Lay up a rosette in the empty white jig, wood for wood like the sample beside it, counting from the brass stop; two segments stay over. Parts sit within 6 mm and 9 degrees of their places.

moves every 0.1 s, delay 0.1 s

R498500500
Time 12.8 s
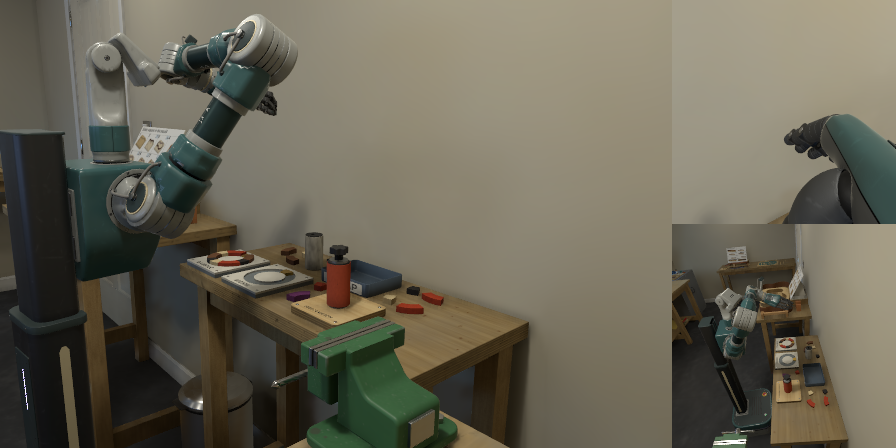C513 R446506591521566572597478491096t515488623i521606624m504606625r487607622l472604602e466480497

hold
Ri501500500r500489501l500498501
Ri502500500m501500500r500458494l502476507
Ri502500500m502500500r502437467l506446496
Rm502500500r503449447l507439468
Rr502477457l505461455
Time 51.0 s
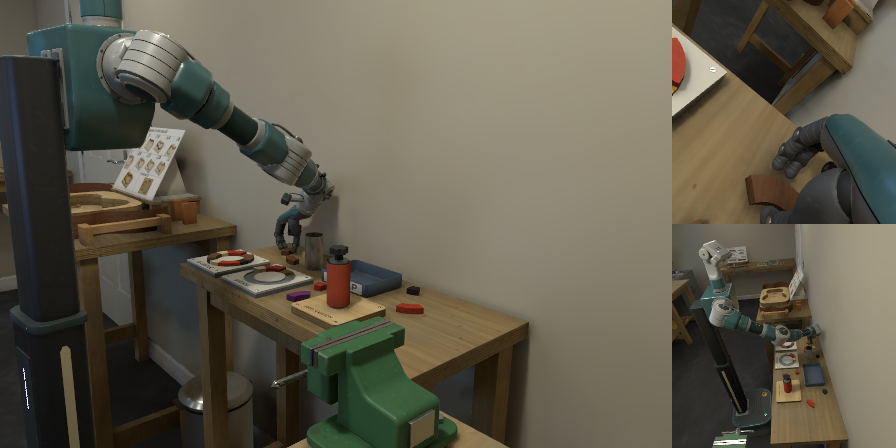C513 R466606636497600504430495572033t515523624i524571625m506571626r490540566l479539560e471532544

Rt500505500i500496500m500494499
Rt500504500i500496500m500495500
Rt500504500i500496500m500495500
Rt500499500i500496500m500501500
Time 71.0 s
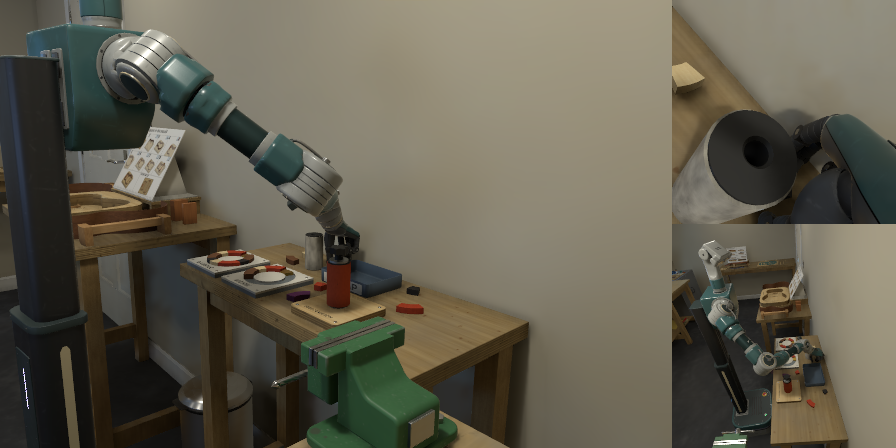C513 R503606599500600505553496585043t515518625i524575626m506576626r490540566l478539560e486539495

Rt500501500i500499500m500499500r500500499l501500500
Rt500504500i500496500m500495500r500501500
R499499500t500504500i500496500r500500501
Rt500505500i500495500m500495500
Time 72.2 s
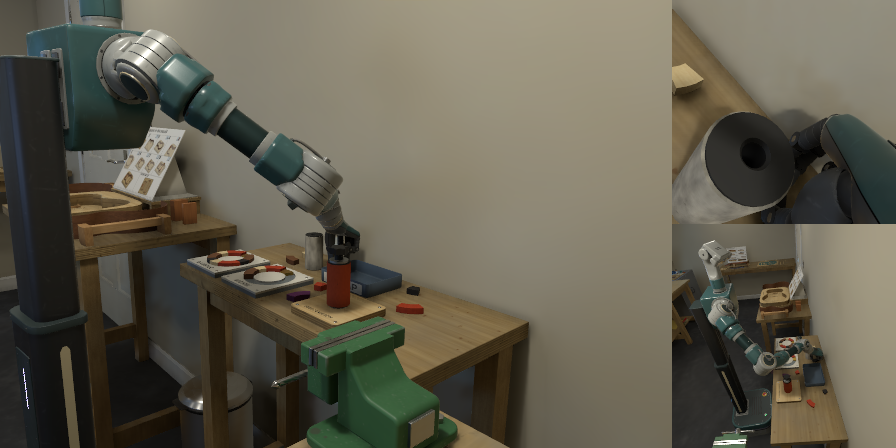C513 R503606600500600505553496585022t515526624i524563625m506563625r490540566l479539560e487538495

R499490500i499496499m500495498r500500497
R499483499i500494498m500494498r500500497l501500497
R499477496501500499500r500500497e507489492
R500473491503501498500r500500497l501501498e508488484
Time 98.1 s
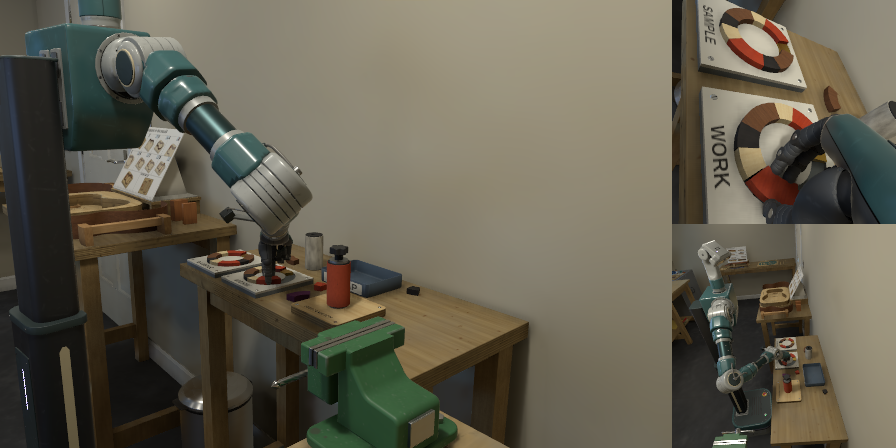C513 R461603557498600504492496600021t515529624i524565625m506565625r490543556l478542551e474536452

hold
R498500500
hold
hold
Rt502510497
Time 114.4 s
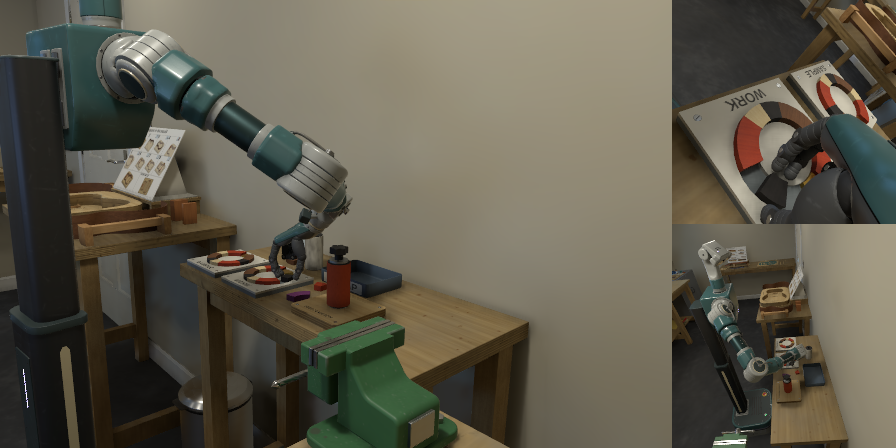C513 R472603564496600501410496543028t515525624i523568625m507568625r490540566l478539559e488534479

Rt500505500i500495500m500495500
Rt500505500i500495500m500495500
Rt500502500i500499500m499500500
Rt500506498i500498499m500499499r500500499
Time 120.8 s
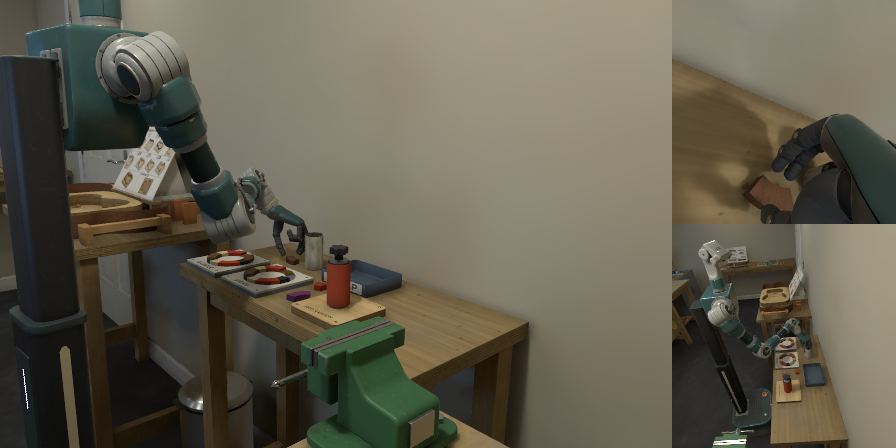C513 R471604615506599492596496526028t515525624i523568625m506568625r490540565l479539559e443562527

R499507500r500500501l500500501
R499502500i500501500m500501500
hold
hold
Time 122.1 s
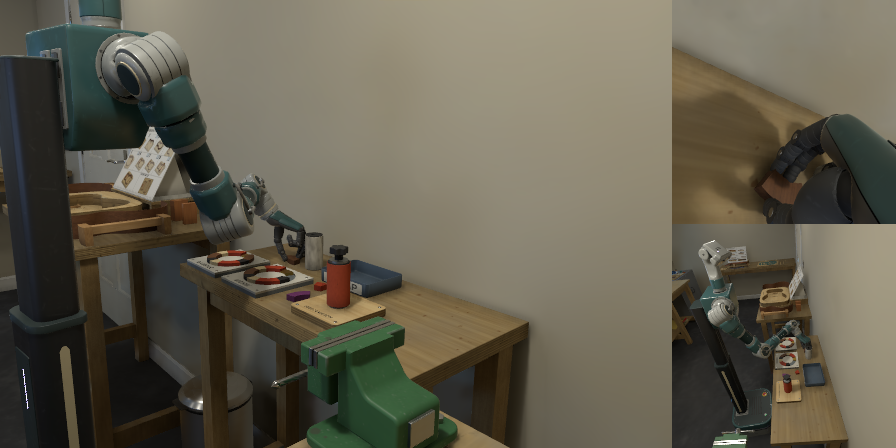C513 R471607615506600492596496526021t515530624i523566626m507566625r490540563l479539557e442562527

Rm499494498r500500497l500500498
Rr500500497l500500498
Rr500500497l501501498
hold
R499498500r500501497l500501498
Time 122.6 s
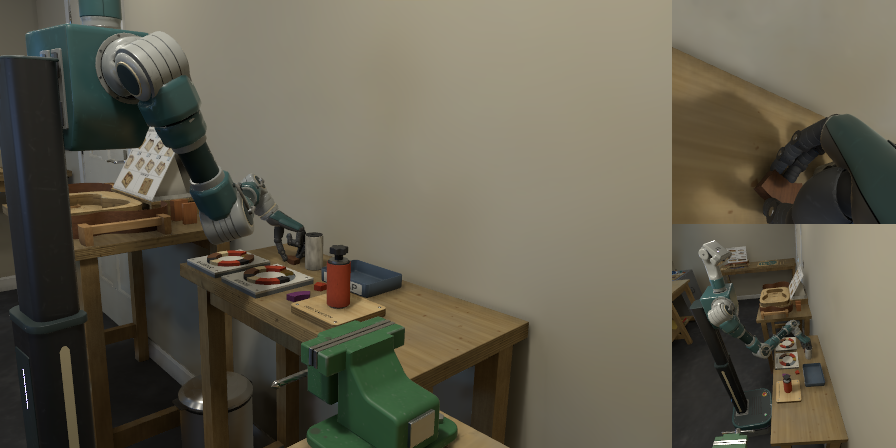C513 R471607615506600492596496527021t515530624i523566626m506566625r490540559l479540554e442562527

R499495500
R498489500501499500500
R498484499501498500500r499501499l500501498
R496481497502494499500
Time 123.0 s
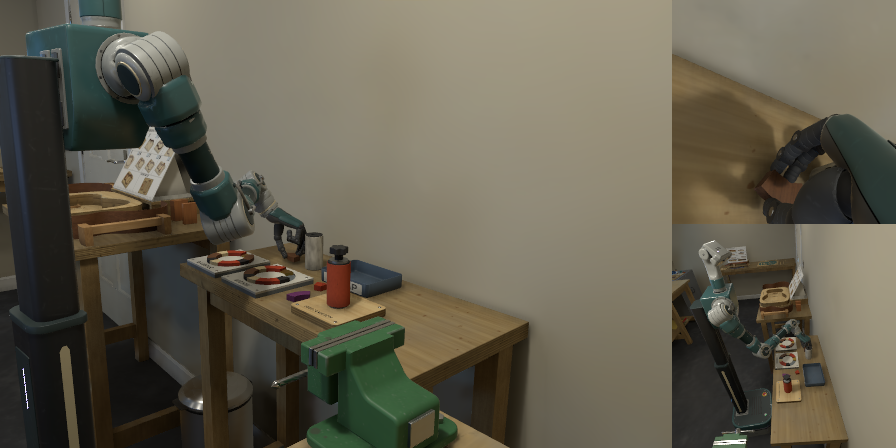C513 R470604615506600493596496527021t515530624i523566626m506566625r490541557l479541552e442562527

R492480494504488497500
R489483492506482496500r500502499e514506471
R488487490507479496500
R489491491507478496500
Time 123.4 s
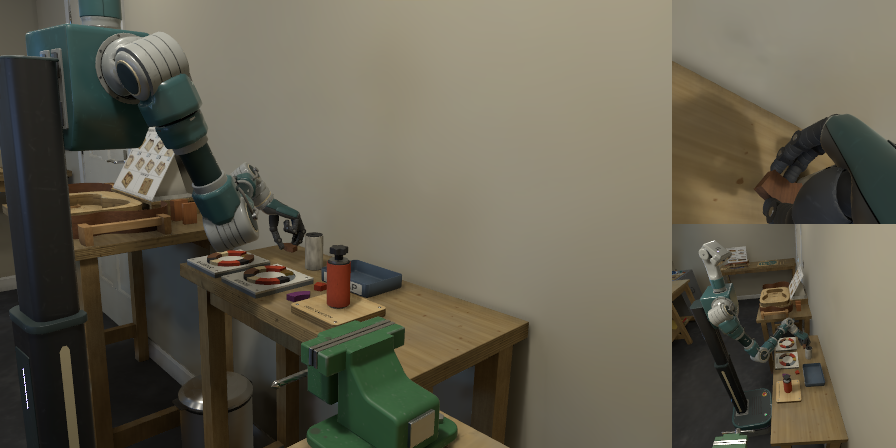C513 R468596613511599501589489544021t515530624i523566626m506566625r490542556l478542551e446564520

R489493490507478495500
R487493488507472493500
R483493483508462489500e536488446
R481493478507454487500e548476442
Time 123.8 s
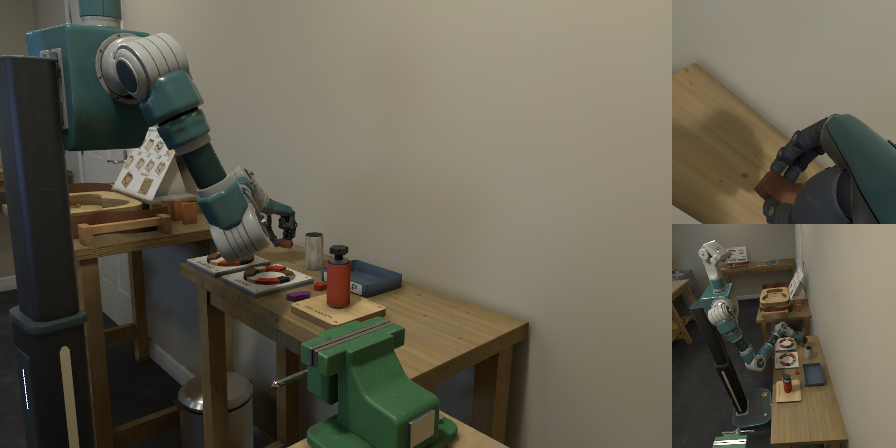C513 R463593609518597516565476572021t515530624i523566626m506566625r490543556l478542551e453565504

R482494474504450486500e554465448
R485495474500449486500e558453461
R487496474497449486500e561441476
R491496474495453487500e558433490
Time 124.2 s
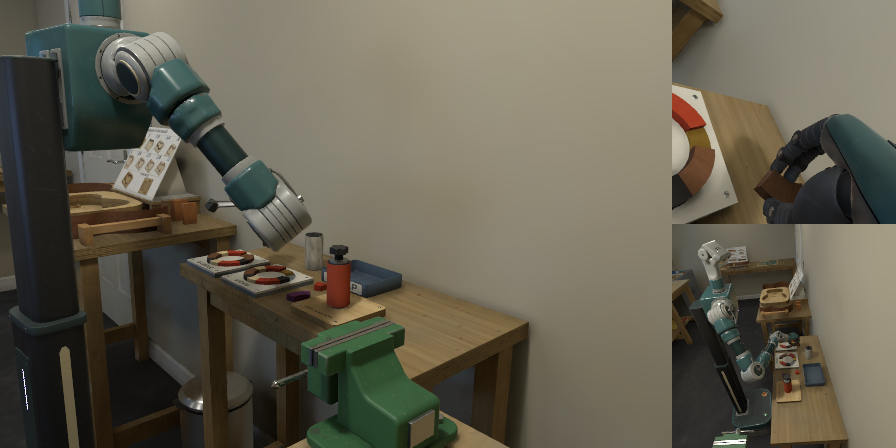C513 R456590599520592534498466594021t515530624i523566626m506566625r490543556l478542551e473552484

R496498474494458488500e547436498
R499498474494462489500t500511497e536442503
R502499477494468491500e528450505
R505499481495474493500e523453509
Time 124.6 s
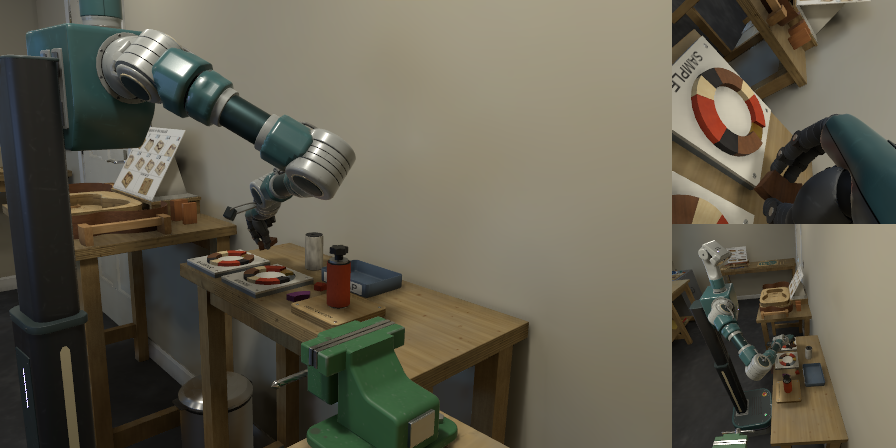C513 R454589589516591537441479578021t515530624i523566626m506566625r490543556l478542551e492528481

R506499483496477494500e520451516
R507499483496478494500e518448519
R510501483495480494500e512460514
R514502483493482495500e506477504
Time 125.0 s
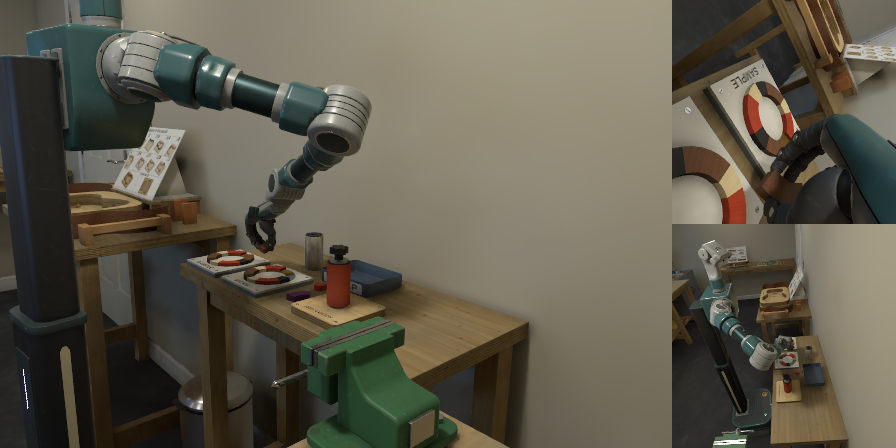C513 R457590580513592537416491554021t515530624i523566626m506566625r490543556l478542551e501506487

R515502482491482497500e501495495
R516502481490483499500e499503492
R518505481488484501500e498507497
R524509482485487504500e499507506
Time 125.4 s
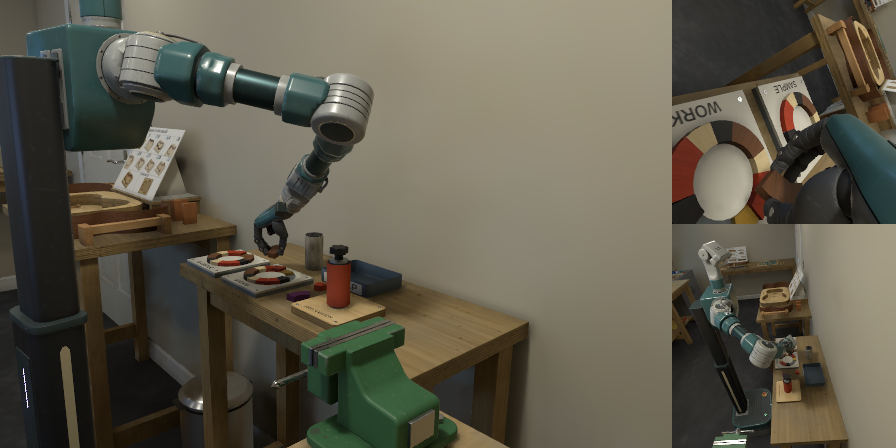C513 R463591573509595528407498536021t515530624i523566626m506566625r490543556l478542551e501505486

R525512485485490507500e499508511
R519514490488495506500e499509513
R511513495493498504500e499507512
R503509498e499505507
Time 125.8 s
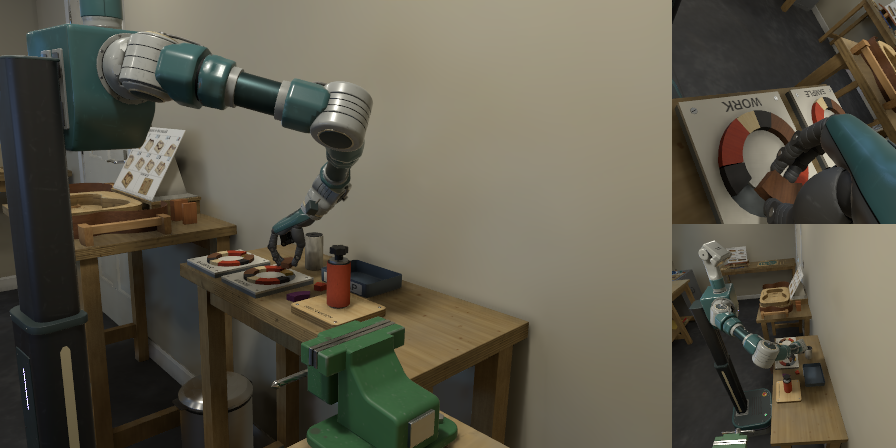C513 R472597567499599511403496525021t515530624i523566626m506566625r490543556l478542551e501508489

R500504499499500500500e499503502
hold
hold
hold
R499502499
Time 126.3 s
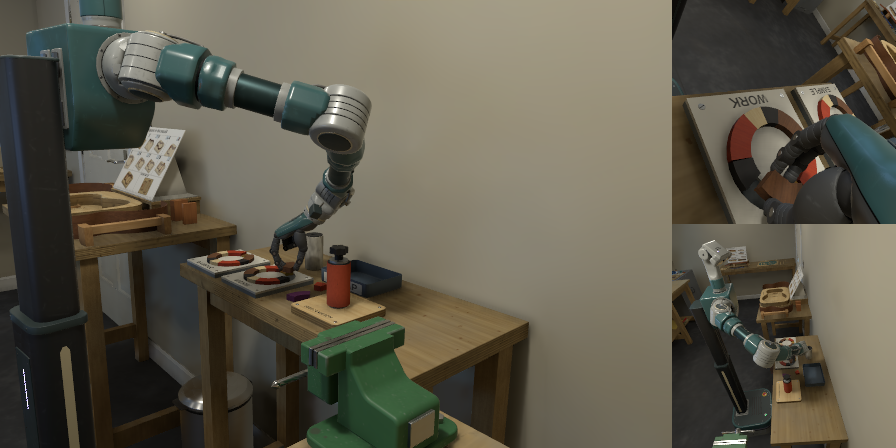C513 R473599567498600510403496525021t515530624i523566626m506566625r490543556l478542551e500509490

R500505498501499500500
R500507498
R499506499
R498505500
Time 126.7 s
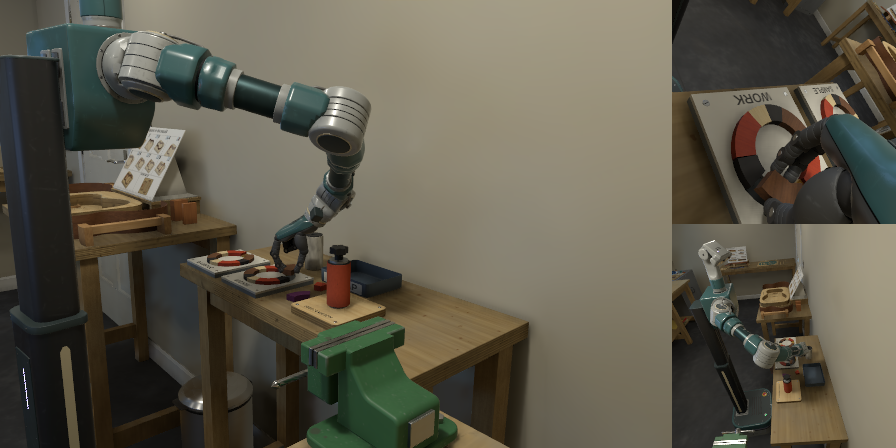C513 R473600566498599511403495524021t515530624i523566626m506566625r490543556l478542551e500510490

R498504500
R498503500
R498502500
R498502500
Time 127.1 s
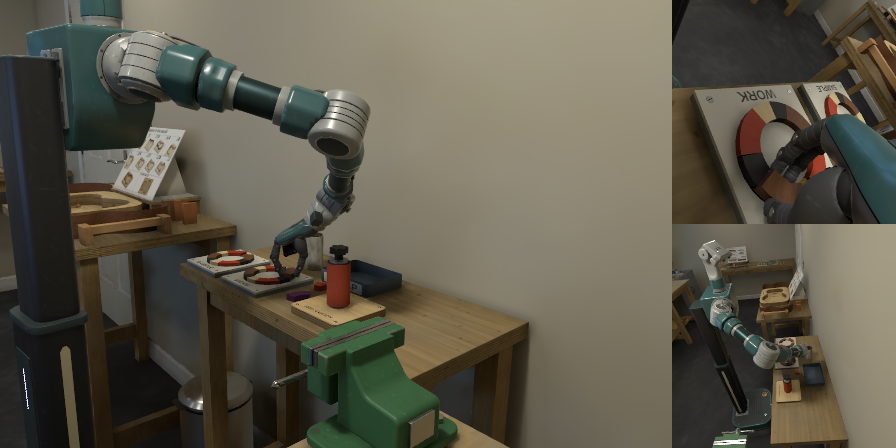C513 R473603566498599511403495524021t515530624i523566626m506566625r490543556l478542551e500512491

R498503500
R499503500
hold
Ri500493498
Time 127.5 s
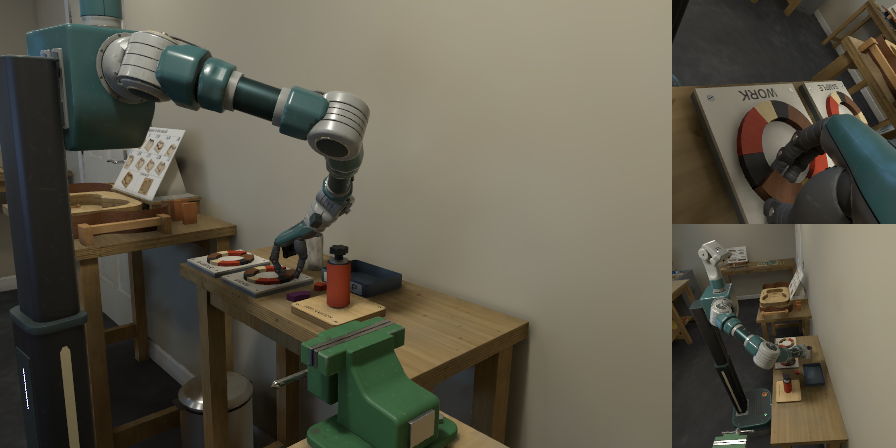C513 R473603566498599511403495524021t515530624i523566626m506566625r490543556l478542550e500512491

hold
hold
R499500500
hold
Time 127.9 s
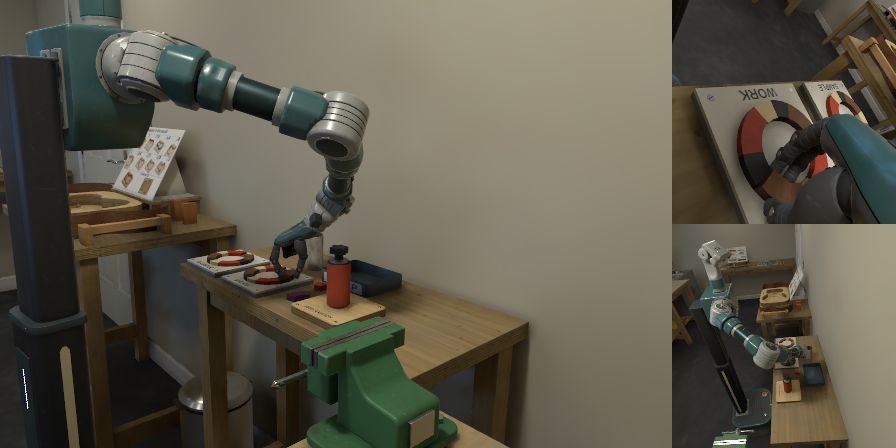C513 R473603566498599511403495524020t515530624i524565625m506566625r490543556l478542551e500512491

hold
hold
R498499500
hold
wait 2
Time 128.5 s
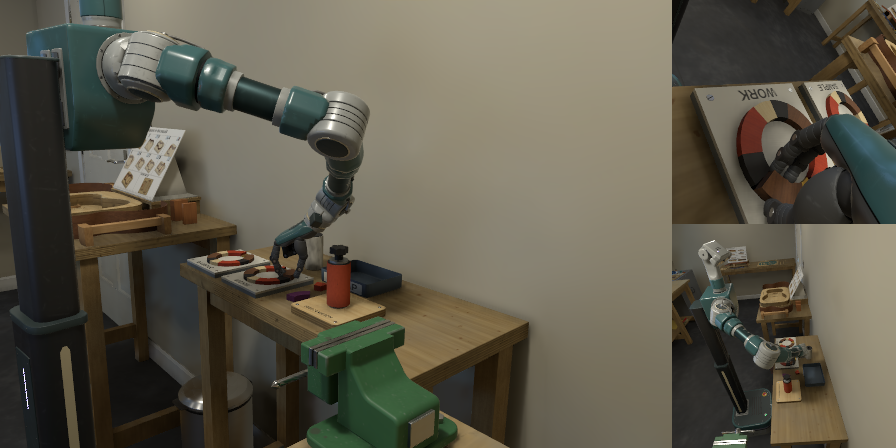C513 R473603566498599511403495524021t514530624i524565625m506566625r490543556l478542551e500512491

Rt501508499i499496499m500496499
Rt500502500i500499500m500499500
Rt500499500i500501500m500501500
R499500500i500502500m500502500
Rt500499500i500502500m500502500
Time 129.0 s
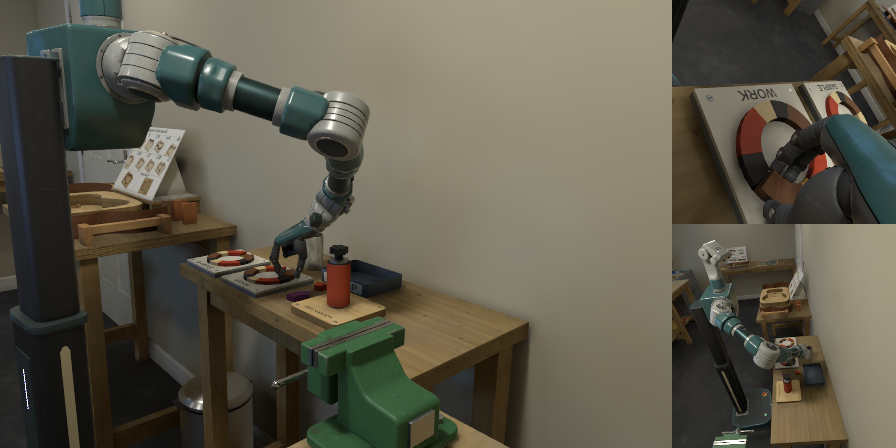C513 R473603566498599511403495524023t514528625i524566626m506566626r490543556l478542551e500512491

Rt500498500i500503500m500503500
Rt500497500
Rt500496500m500501500
Rm500499500
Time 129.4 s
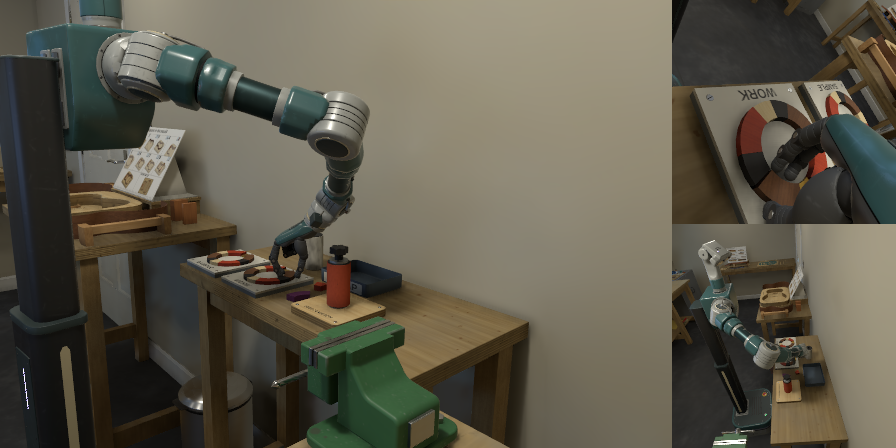C513 R473603566498599511403495524028t514527625i524569626m506570625r490543556l478542551e500512491

hold
R499499500t501495500i500502500m500502500r500499501l500500501
R499495500t501491499i500505500m500506500r500498504l500498504
R499489499i500505500l501497504
R499476499502500499500t500497500r500499506l500499504
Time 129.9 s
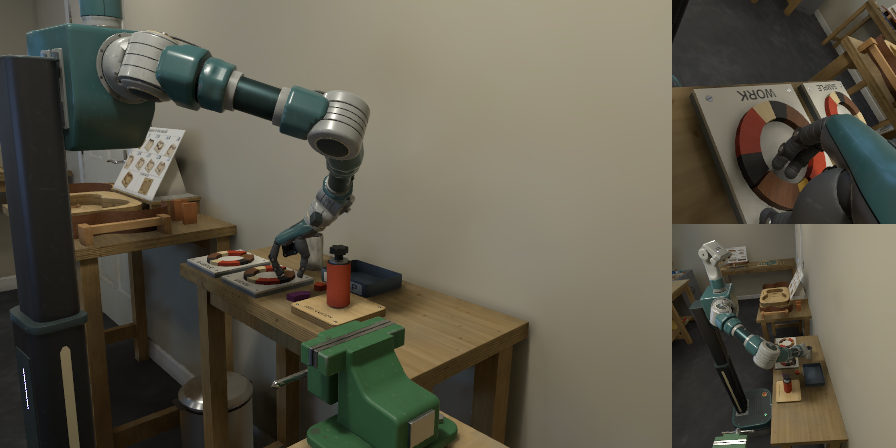C513 R473602566498599511403495524038t515519624i524573626m506573626r490541558l478540553e500512491

R498465499505500497500i500503500m500502500l500500502
R497454499511500492500t500495501i500507500m500507500r500500504l500500502e503474471
R496451498516500488500t500489500i500512500m500512500e501471464
R496453498516500488500t500490500r500500502l501500502
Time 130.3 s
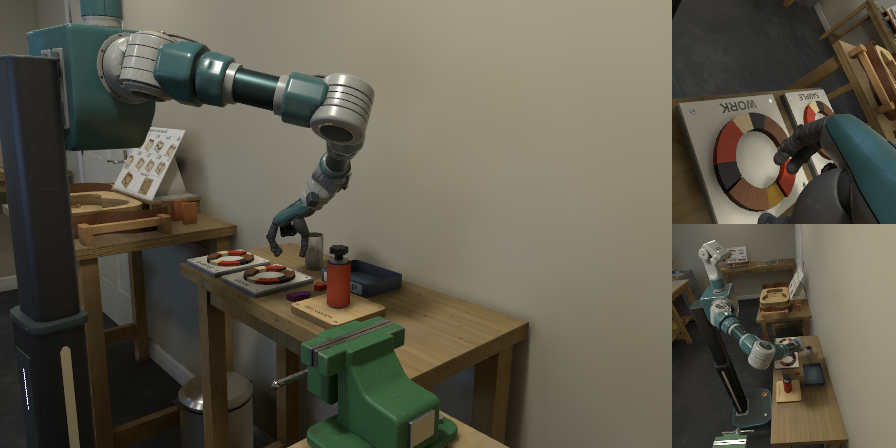C513 R473587566505598521403500524049t515515625i524579626m506579626r490541564l478540556e501505483

R497461498512500491500r500500502
R498473500506500495500l500500502
R499484501r500499501l500500502
R499493501
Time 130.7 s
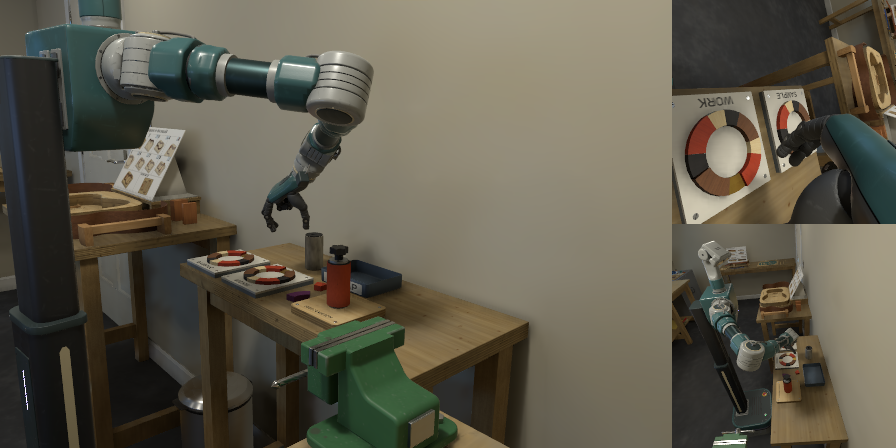C513 R473572566516592535403508524065t515507625i524587626m506587625r490541566l478539558e500497472

hold
hold
hold
hold
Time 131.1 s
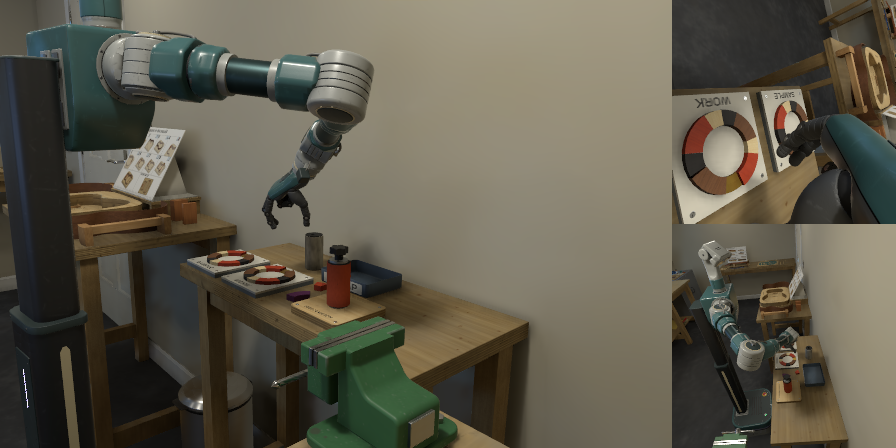C513 R473571566516592535403508524065t515506625i524587626m506587625r490540566l478540559e500496471

hold
R498500500
hold
hold
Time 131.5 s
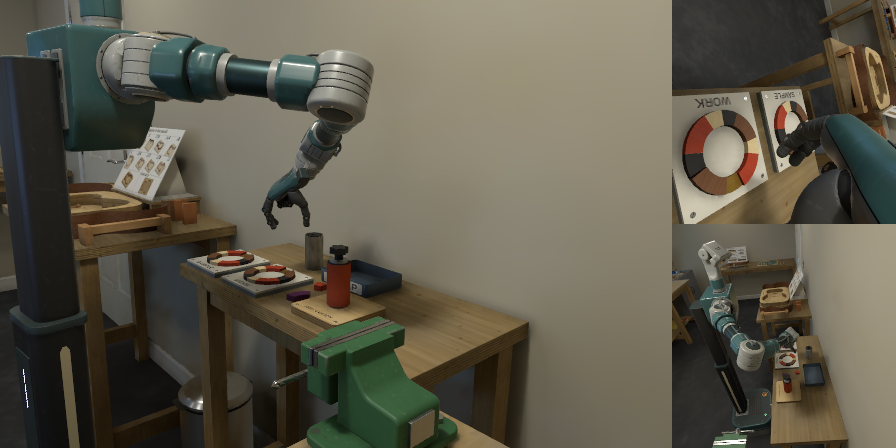C513 R473571566516592535403508524065t515506625i524587626m506587625r490540566l478540559e500496471

hold
hold
hold
hold
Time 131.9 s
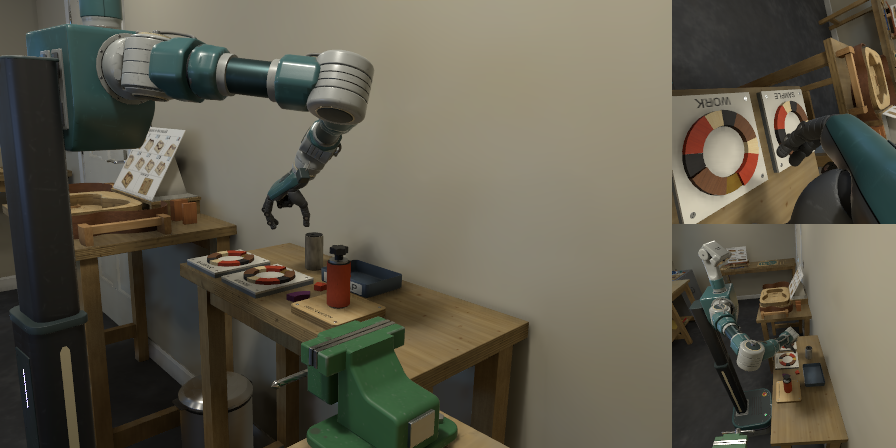C513 R473571566516592535403508524065t515506625i524587626m506587625r490540566l478540559e500496471

done
